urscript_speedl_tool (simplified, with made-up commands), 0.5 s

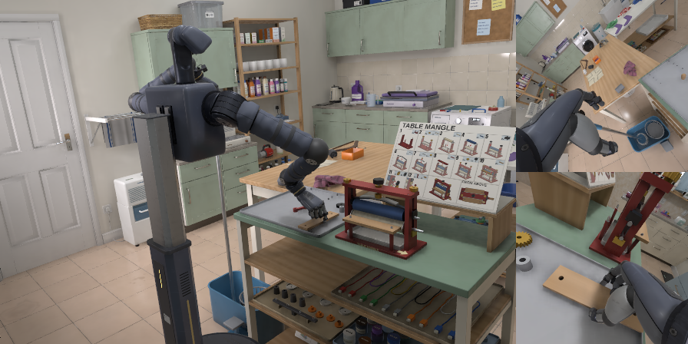R 203 672 1650, 19 97 17, 67 0 -74, 31, tips 15 12 124, 15 73 125, 6 44 65, -10 41 58, -21 41 53. L -242 190 2083, 0 100 0, -74 0 -67, 75, tips 15 -2 125, 24 -92 125, 6 -92 126, -10 -40 66, -21 -40 59. Base. Camera 701, -2 26 97, 100 8 0

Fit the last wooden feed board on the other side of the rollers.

right: speedl(in_tool([0.046, 0.041, -0.164, 0.22, -0.08, -0.27]), a=5)
right: rq_move(211)
right: set_thumb([0.000, 0.000, 0.000])
right: set_index([0.000, 0.000, 0.000])
right: set_middle([0.000, 0.001, -0.003])
right: set_ring([-0.001, 0.002, -0.003])
right: set_little([0.000, 0.001, -0.002])
left: speedl(in_tool([0.000, 0.000, 0.000, 0.00, 0.00, 0.00]), a=5)
left: rq_move(55)
left: set_thumb([0.000, 0.000, 0.000])
left: set_index([0.000, 0.000, 0.000])
left: set_middle([0.000, 0.000, 0.000])
left: set_ring([0.000, 0.000, 0.000])
left: set_little([0.000, 0.000, 0.000])
set_base([0.000, 0.000, 0.000])
